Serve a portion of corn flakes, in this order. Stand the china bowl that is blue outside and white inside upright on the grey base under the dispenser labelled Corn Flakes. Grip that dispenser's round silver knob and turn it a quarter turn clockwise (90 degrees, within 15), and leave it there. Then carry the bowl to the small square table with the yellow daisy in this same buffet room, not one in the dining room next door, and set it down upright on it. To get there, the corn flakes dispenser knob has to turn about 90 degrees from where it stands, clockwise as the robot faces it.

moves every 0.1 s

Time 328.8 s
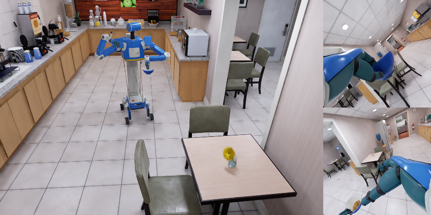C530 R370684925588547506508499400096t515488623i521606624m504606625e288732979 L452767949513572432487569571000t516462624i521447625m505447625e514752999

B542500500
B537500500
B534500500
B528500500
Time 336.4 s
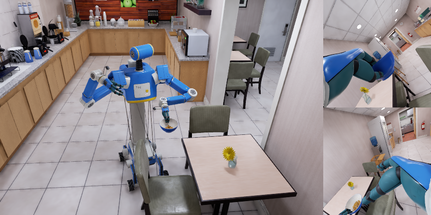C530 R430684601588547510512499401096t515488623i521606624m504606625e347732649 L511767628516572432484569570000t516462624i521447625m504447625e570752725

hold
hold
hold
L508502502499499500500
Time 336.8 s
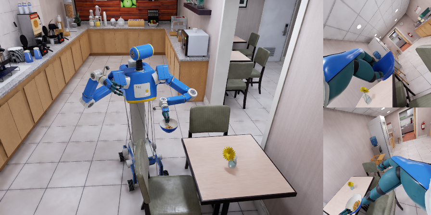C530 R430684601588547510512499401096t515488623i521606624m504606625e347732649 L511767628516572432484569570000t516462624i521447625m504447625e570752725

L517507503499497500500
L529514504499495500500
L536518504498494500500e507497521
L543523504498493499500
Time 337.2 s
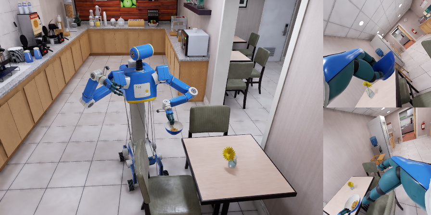C530 R430684601588547510512499401096t515488623i521606624m504606625e347732649 L523773629520571433479570568000t516462624i521447625m504446625e572751732

L545524504499493499500
L547525504499492499500t501482493i500508497
L547525504498491499500e504498518
L547525504498491500500
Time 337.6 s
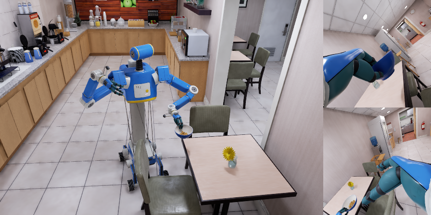C530 R430684601588547510512499401096t515488623i521606624m504606625e347732649 L542784630528571435473571565000t515462624i521447625m504446625e574750740

L547525504499492500500
L547526504499492500500
L546524503498492499500e499503507
L546526504498492499500
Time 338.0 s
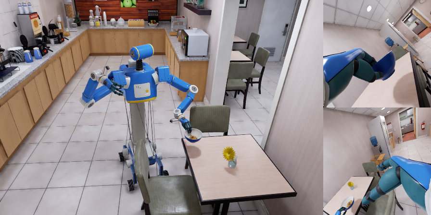C530 R430684601588547510512499401096t515488623i521606624m504606625e347732649 L561795631535570438466571561000t515462624i521447625m504446625e575751745

L545527504499493499500
L541530504499494499500
L537532503499495499500
L527531503499497500500e493512495
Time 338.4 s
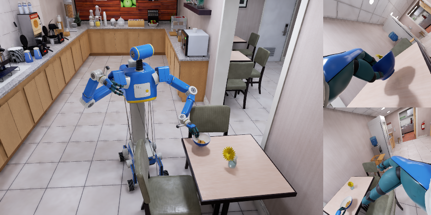C530 R430684601588547510512499401096t515488623i521606624m504606625e347732649 L577808632540570440461572558000t515462624i521447625m504446625e573754746

L518527502
L510519501
L506513502
L505508502
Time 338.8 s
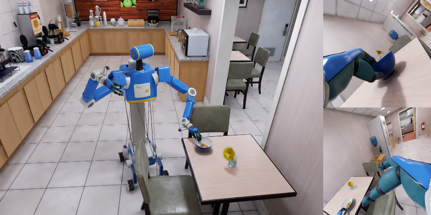C530 R430684601588547510512499401096t515488623i521606624m504606625e347732649 L582817632540570440461572558000t515462624i521447625m504446625e571758745

L504506502
hold
hold
L500500501
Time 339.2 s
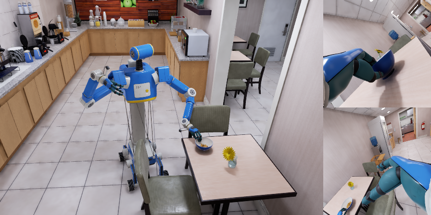C530 R430684602588547510512498401096t515488623i521606624m504606625e347732649 L582818632540569440461572557000t515461624i521447625m504446625e570759744

hold
hold
hold
hold
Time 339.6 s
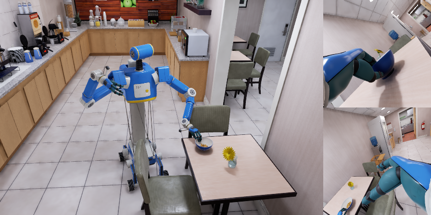C530 R430684602588547510512499401096t515488623i521606624m504606625e347732649 L582818632540569440461572557000t515461624i521447625m504446625e570759744

hold
hold
L501500500t501491497i500504499m500504498
Lt500501500i500501500m500501500
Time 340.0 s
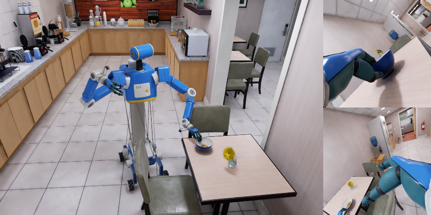C530 R430684602588547510512499401096t515488623i521606624m504606625e347732649 L582818632540569440461572557000t516461624i522446625m504446625e570759744

Lt500502500i500498500m500498500
Lt500504500i500496500m500496500
Lt500510500i500487500m500491500
Lt500513500i500485499m500485499
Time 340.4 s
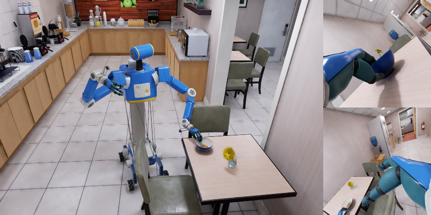C530 R430684601588547510512499401096t515488623i521606624m504606625e347732649 L583818632540569440461572557009t516466624i522441625m504441625e570759744

Li500487500m500488500
Li500494500m500493500
Lt500502501
hold
L499494502
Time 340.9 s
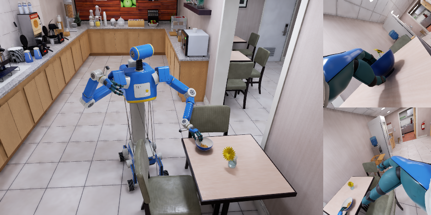C530 R430684602588547510512499401096t515488623i521606624m504606625e347732649 L583818632540569440461572557032t515476624i522430625m504430625e570759744

L496487506
L494476510
L491467514e513479513
L489461518
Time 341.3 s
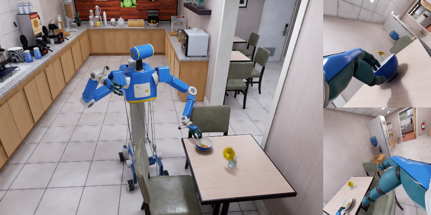C530 R430684602588547510512499401096t515488623i521606624m504606625e347732649 L580811635540569440461572557032t515476625i522430625m504430625e573754748

L486460522
L483460525
L482461526
L482463527
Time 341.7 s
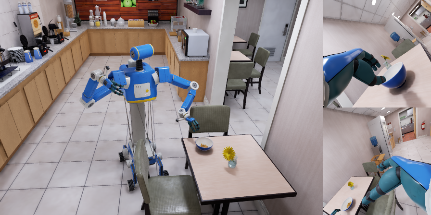C530 R430684602588547510512499401096t515488623i521606624m504606625e347732649 L574795644540569440461572557031t515476625i522430625m504430625e577744756

L483463526e508471515
L485468523
L487473519
L491483513
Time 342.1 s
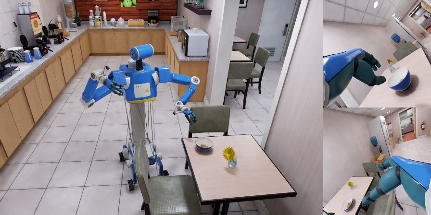C530 R430684602588547510512499401096t515488623i521606624m504606625e347732649 L569784652540569440461572557031t515476625i522430625m504430625e580734762

L496491507
hold
hold
hold
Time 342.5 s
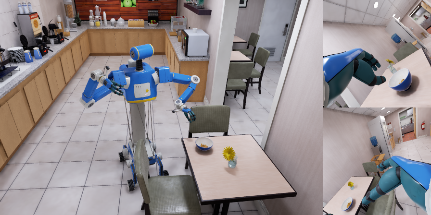C530 R430684602588547510512499401096t515488623i521606624m504606625e347732649 L567781655540569440461572557031t515476625i522430625m504430625e580733763

hold
hold
hold
hold
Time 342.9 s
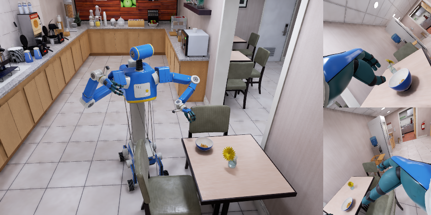C530 R430684602588547510512499401096t515488623i521606624m504606625e347732649 L567781655540569440461572557031t515476625i522430625m504430625e580733763

hold
hold
hold
hold
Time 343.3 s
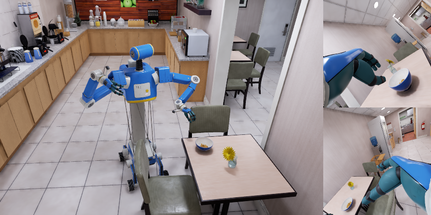C530 R430684602588547510512499401096t515488623i521606624m504606625e347732649 L567781655540569440461572557031t515476625i522430625m504430625e580733763

done
